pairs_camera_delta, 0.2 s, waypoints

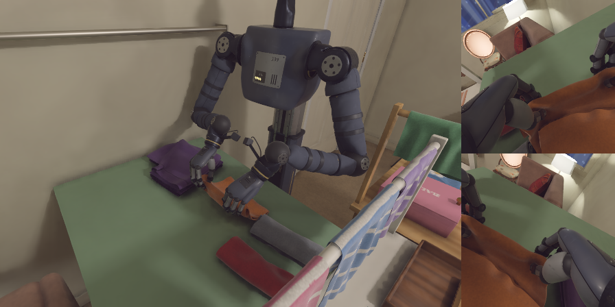R -88 110 862, 9 94 32, -76 27 -58, 7, tips 16 38 123, 20 60 125, 4 60 125, -12 55 122, -28 56 109. L 4 163 769, -22 74 63, 76 -27 59, 6, tips 16 -39 123, 21 -59 125, 4 -59 125, -12 -55 122, -28 -56 110. Base. Camera 1441, 3 -85 -53

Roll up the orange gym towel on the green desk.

R: position x=-3 y=-23 z=-17 rotation rx=-2.0 ry=-1.1 rz=+1.8 grip=-7 thumb thumb_x=+2 thumb_y=+14 thumb_z=-5 index index_x=+0 index_y=-9 index_z=-3 middle middle_x=+0 middle_y=-4 middle_z=-2 ring ring_x=+0 ring_y=-1 ring_z=+0 little little_x=+0 little_y=+0 little_z=+0 | L: position x=-3 y=-23 z=-17 rotation rx=-2.0 ry=-1.1 rz=+1.8 grip=-6 thumb thumb_x=+1 thumb_y=-14 thumb_z=-5 index index_x=+0 index_y=+9 index_z=-3 middle middle_x=+0 middle_y=+4 middle_z=-2 ring ring_x=+0 ring_y=+1 ring_z=+0 little little_x=+0 little_y=+1 little_z=+0 | base forward=+0 left=+0 turn_left=+0.0
